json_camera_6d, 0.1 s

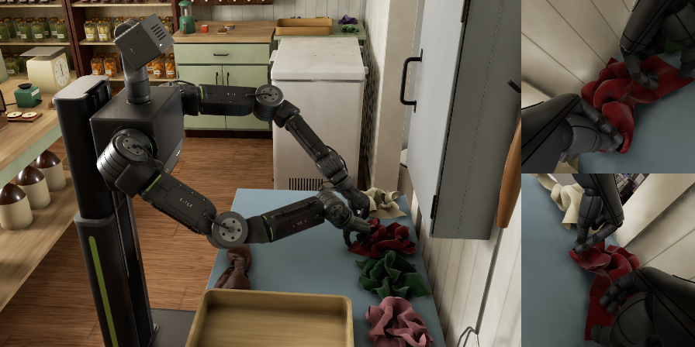R 281 207 1496, 8 87 49, 90 -27 34, 24, tips 12 21 104, 20 59 105, 5 57 105, -8 34 56, -18 33 50. L 306 151 1589, 7 89 45, -89 -15 43, 0, tips 13 -41 104, 20 -40 105, 5 -39 105, -9 -36 47, -18 -35 43. Base. Camera 1675, -3 -88 -47
{"right": {"position": [0.281, 0.207, 1.496], "rotation": [-0.425, -0.417, 0.803, 0.902, -0.271, 0.337], "gripper": 0.024, "thumb": [0.012, 0.021, 0.104], "index": [0.020, 0.059, 0.105], "middle": [0.005, 0.057, 0.105], "ring": [-0.008, 0.034, 0.056], "little": [-0.018, 0.033, 0.050]}, "left": {"position": [0.306, 0.151, 1.589], "rotation": [-0.452, 0.427, -0.783, -0.890, -0.148, 0.432], "gripper": 0.000, "thumb": [0.013, -0.041, 0.104], "index": [0.020, -0.040, 0.105], "middle": [0.005, -0.039, 0.105], "ring": [-0.009, -0.036, 0.047], "little": [-0.018, -0.035, 0.043]}, "base": [0.000, 0.000, 0.000]}

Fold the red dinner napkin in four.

{"right": {"position": [0.282, 0.210, 1.497], "rotation": [-0.385, -0.426, 0.818, 0.920, -0.251, 0.302], "gripper": 0.024, "thumb": [0.013, 0.021, 0.104], "index": [0.020, 0.058, 0.106], "middle": [0.005, 0.058, 0.105], "ring": [-0.008, 0.034, 0.055], "little": [-0.018, 0.033, 0.049]}, "left": {"position": [0.306, 0.149, 1.589], "rotation": [-0.515, 0.416, -0.749, -0.853, -0.170, 0.493], "gripper": 0.000, "thumb": [0.012, -0.037, 0.104], "index": [0.020, -0.042, 0.106], "middle": [0.004, -0.042, 0.105], "ring": [-0.009, -0.035, 0.051], "little": [-0.017, -0.033, 0.046]}, "base": [0.000, 0.000, 0.000]}
